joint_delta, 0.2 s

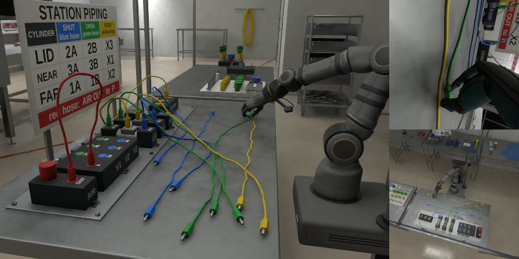R joints 6 -27 -38 137 17 17 -101, 345 -257 5, 24 -66 -72, 92 39 -5, 10, tips 13 23 105, 12 55 105, 5 36 62. Torso joints 349. Base. Camera 293 1011 357, 19 -93 -31, -98 -20 0

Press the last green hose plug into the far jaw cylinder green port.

R497504496500501500498494t500505500i501496500m500500501 B500500500
